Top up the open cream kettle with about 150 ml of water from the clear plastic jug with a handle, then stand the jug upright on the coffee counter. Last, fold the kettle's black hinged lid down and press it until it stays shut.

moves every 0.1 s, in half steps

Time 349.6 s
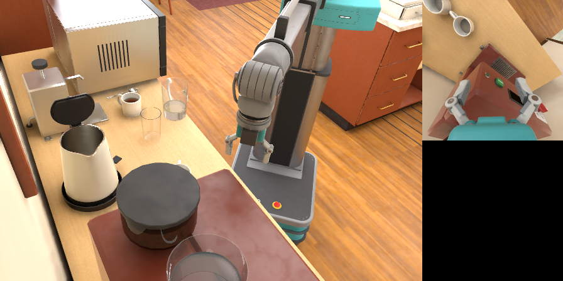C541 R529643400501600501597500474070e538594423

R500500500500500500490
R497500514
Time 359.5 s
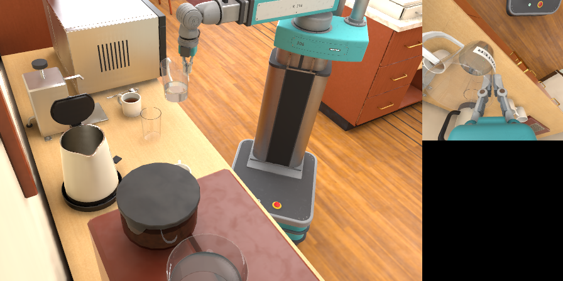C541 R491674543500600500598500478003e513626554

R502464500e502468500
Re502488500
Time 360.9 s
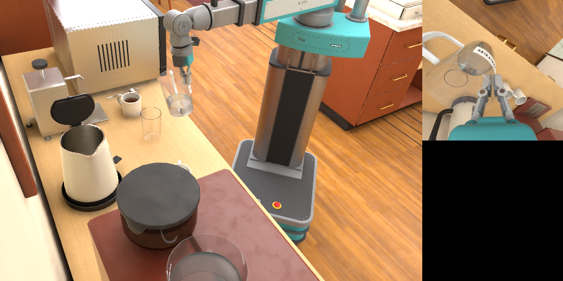C541 R491670514519598493591480463003e504622533

R491492391492516482500
R487490392490514481500
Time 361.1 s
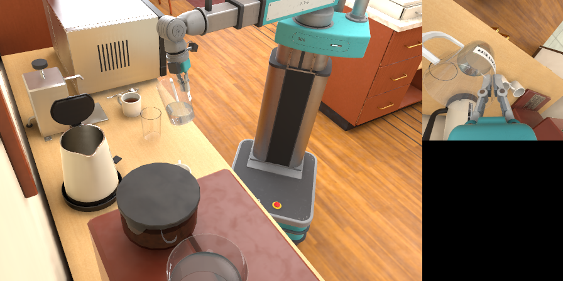C541 R490669502525596489587472459003e499622524

R480488396490514483500
R474486397490514483500
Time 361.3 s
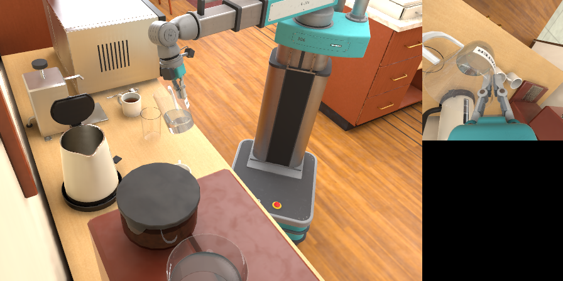C541 R488667490531594484583466455003e494622515

R467486397490514481500
R459486399490512481500
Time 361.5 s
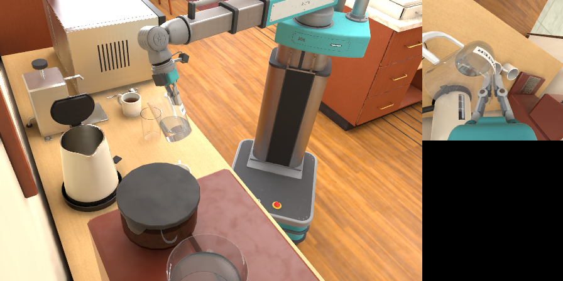C541 R484666479537591480578458453003e487622507

R454484402488512481500
R451480406486512480500
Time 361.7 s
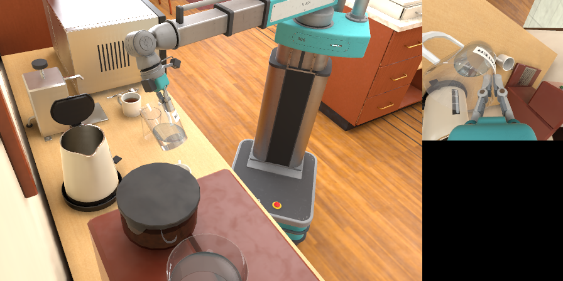C541 R479664469542587474572450451003e480622498

R446478411486510480500
R441474414486510480500
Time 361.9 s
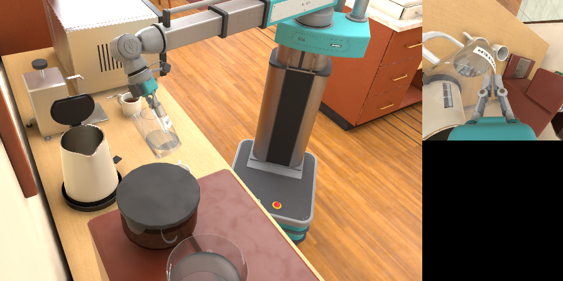C541 R473662459547582468566443452003e471622491

R435472418485510478500
R432468424483508477500
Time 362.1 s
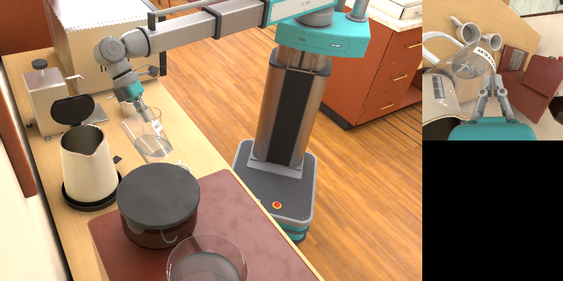C541 R465659450553576462560435453003e462622485

R427466427481508477500
R426460431481508475500
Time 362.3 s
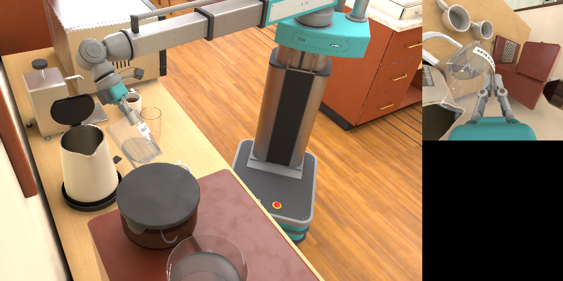C541 R457655442558568455552427456003e451622480

R428458441481508475500
R435462453482508479500
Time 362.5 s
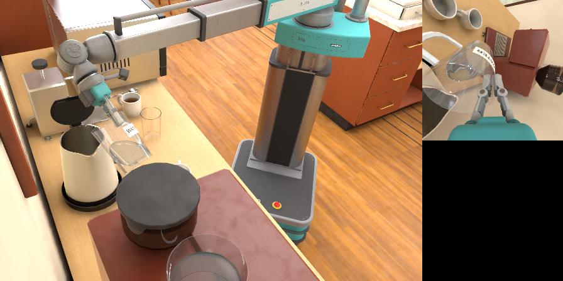C541 R449651436562560449544420460003e441622476

R447468464485506484500
R462476476491504487500
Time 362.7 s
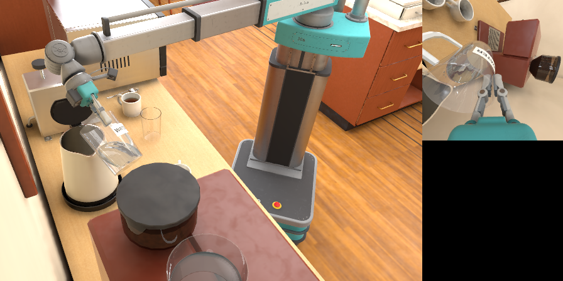C541 R444648433564554445539416463003e434622474

R477484486494502492500
R491490496
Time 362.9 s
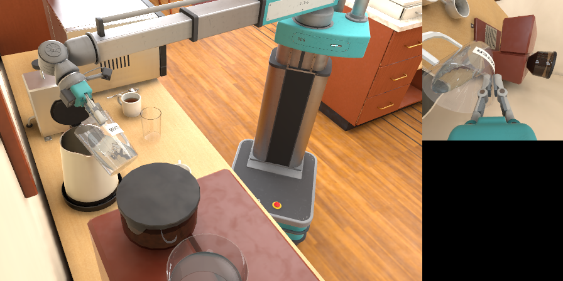C541 R442647431565551444537414464003e431622473

hold
R501496502499500498500
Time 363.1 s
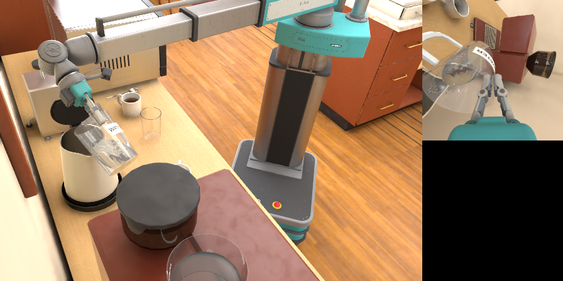C541 R442647431565551444537414464003e431622473

hold
hold
